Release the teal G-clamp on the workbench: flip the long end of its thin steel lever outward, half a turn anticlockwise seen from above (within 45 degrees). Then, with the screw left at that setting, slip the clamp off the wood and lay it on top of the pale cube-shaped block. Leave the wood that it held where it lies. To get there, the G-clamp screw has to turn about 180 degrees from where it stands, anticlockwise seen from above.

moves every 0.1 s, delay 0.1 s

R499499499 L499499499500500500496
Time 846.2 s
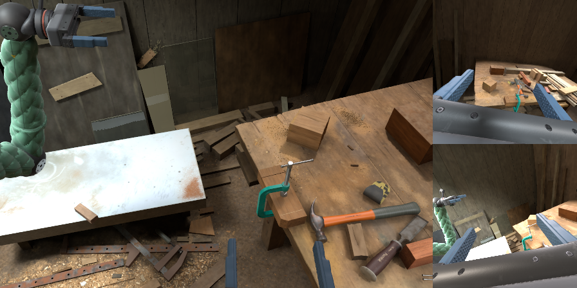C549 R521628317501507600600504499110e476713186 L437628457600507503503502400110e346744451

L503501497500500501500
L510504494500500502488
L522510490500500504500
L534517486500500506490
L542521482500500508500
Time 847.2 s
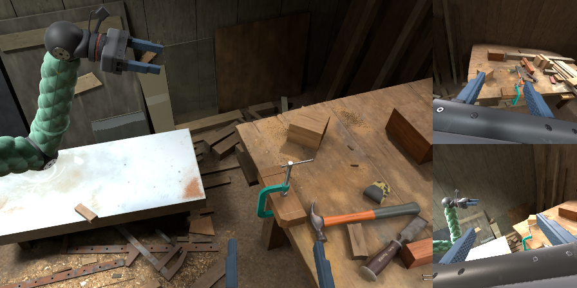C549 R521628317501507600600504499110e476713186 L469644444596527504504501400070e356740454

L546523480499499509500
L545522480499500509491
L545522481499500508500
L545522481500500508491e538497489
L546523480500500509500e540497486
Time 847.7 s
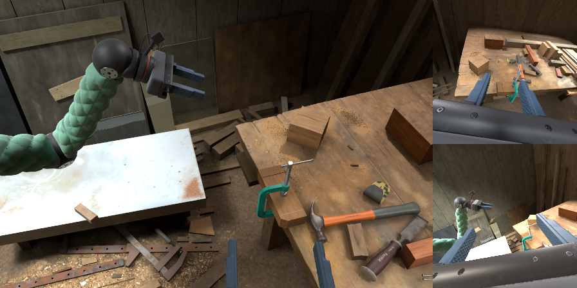C549 R521628317501507600600504499110e476713186 L497659433590544504505501400042e377736452

L546522480499500509491
L546522481499499509500
L546522481499499508490
L544521482500500508500
L545522481499500508491e538494480
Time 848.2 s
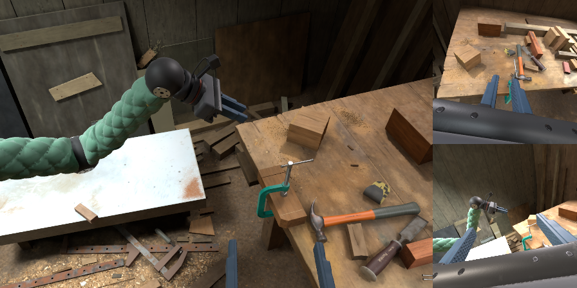C549 R521628317501507600600504499110e476713186 L520670424582557505505500400023e393733447

L544522482499499508500e538494478
L545523482499499509486e538492478
L544522483499500508500e534487484
L542523483499500508500e528479497
L537525487500499507500e522482498
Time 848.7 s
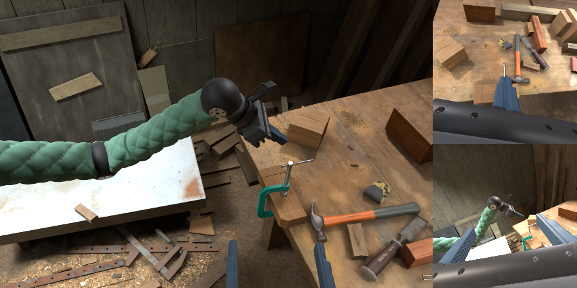C549 R521628317501507600600504499110e476713186 L544684414572569504506500400000e412729438

L531528491500499505500
R498498501 L525532493499500503500
L519533495
L512528499500500501500
L508523500
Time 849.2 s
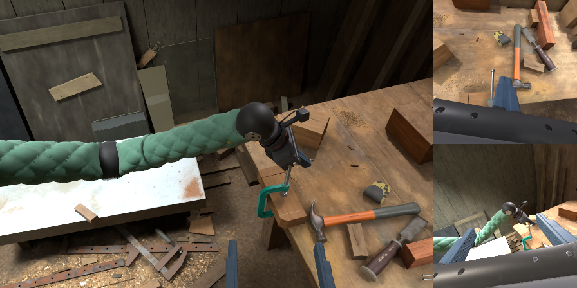C549 R521628317501507600600504499110e476713186 L559700410566575504507500400000e419725435

L504514501
hold
hold
hold
hold
hold
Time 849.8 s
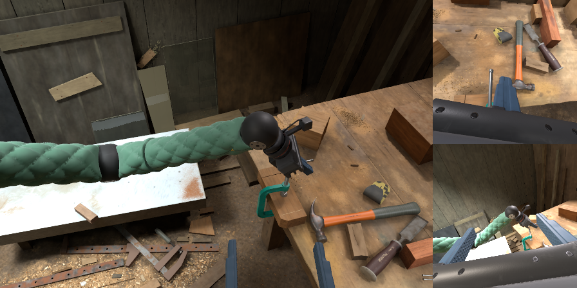C549 R521628317501507600600504499110e476713186 L561706410566575505507500400000e418727433

L498497501
L497497501
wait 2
L499498501
hold
L500498504500502499500e502501497
L501499508499505499500
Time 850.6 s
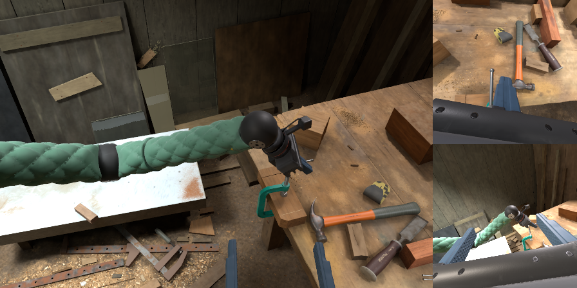C549 R521628317501507600600504499110e476713186 L560705410566575505507500400000e418727434

L500500512499507500500
L499498515500508500500
L496498519500509500500
L492498523500510500500
R498498502 L487498522500512500500
